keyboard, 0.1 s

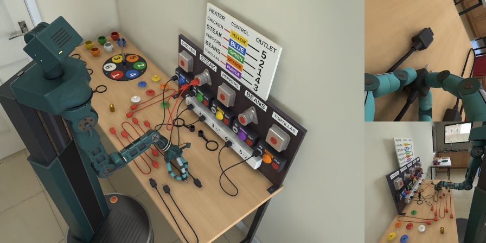R 19 1282 827, 45 53 -72, -59 -43 -69, 18, tips 0 -22 152, 8 4 150, -18 10 152. Base. Camera 1308, 1 73 68, 100 -1 0

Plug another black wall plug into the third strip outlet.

> r7 x16 thumb 0 -3 2 index 4 2 3 middle -3 1 3
